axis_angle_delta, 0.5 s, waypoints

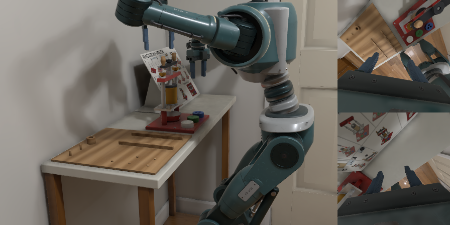R 348 -370 152, 0 0 -100, -48 -88 0, 59. L 349 100 332, 0 0 -100, -75 -66 0, 80. Base. Camera -170 1353 455, 35 -90 -26, -93 -36 -3

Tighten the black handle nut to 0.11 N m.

done
